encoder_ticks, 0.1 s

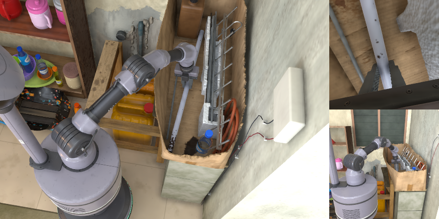R joints 36 66 56 -26 63 -42, 525 -404 281, -1 -16 -99, -10 -98 16, 23. Torso joints 68. Camera -432 -326 1765, 47 1 -88, 15 -99 7
2459,2798,2687,1748,2760,1571,23,68

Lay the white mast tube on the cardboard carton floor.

2459,2813,2685,1749,2747,1578,0,68
